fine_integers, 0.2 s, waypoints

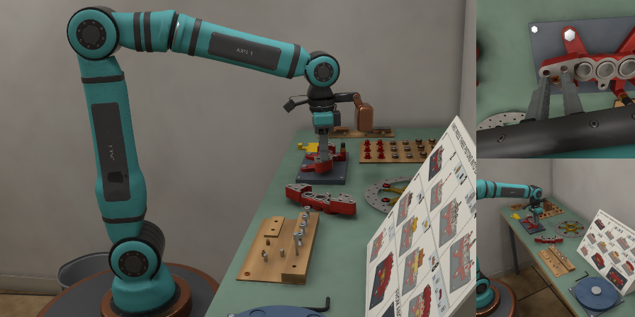R 583 77 73, 0 0 -100, -4 100 0, 17. Camera 550 -1178 505, -15 94 -32, 99 12 -9
58314,7708,7268,-678,31366,-37,1749

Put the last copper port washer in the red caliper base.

57492,5324,9049,-541,31380,-45,1749
